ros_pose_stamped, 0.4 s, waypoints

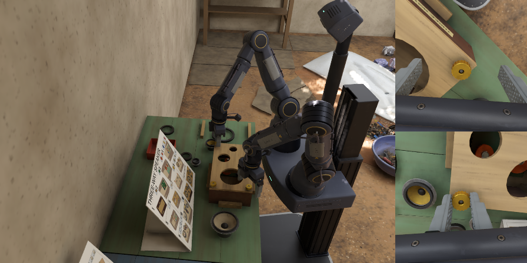R 383 -156 113, 0 0 -100, 4 100 0, 24. L 304 139 111, -1 0 -100, -42 91 0, 105. Base. Camera 655 1145 1209, -10 -78 -61, -99 13 1
right_pose: {position: {x: 0.3828, y: -0.1558, z: 0.1131}, orientation: {x: -0.018, y: -1.000, z: 0.001, w: 0.000}}
right_gripper: {position: 0.0236}
left_pose: {position: {x: 0.3035, y: 0.1395, z: 0.1106}, orientation: {x: 0.216, y: -0.976, z: 0.000, w: 0.003}}
left_gripper: {position: 0.1054}
base: {forward: 0.0000, left: 0.0000, turn_left: 0.000}

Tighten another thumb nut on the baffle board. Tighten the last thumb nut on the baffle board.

right_pose: {position: {x: 0.3827, y: -0.1560, z: 0.1125}, orientation: {x: -0.075, y: -0.997, z: 0.000, w: -0.003}}
right_gripper: {position: 0.0000}
left_pose: {position: {x: 0.3065, y: 0.1428, z: 0.1165}, orientation: {x: 0.229, y: -0.973, z: 0.000, w: 0.004}}
left_gripper: {position: 0.1094}
